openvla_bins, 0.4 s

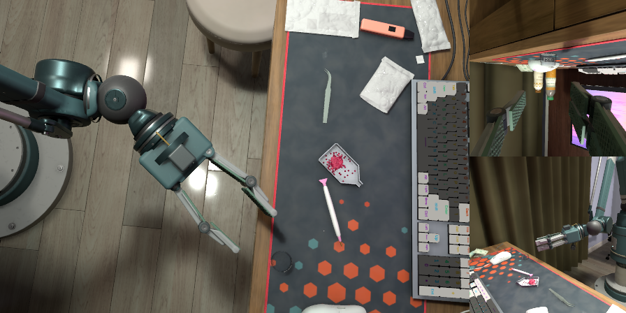R 20 118 809, 70 71 7, 70 -70 14, 75. Camera 914, 0 -19 -98

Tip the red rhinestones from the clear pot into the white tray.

done
